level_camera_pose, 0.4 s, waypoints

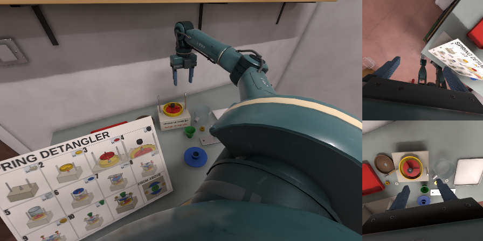R 10 299 628, -1 100 0, 91 1 41, 69. L -482 161 9, 0 100 0, 63 0 78, 110. Base. Head -51 41. Camera 551, 0 66 75, 100 0 0
R502575407499600500591501541069 L379540252500600500563500578110 B500500500 E500500

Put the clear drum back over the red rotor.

R525591410499600500561501579110 E501500
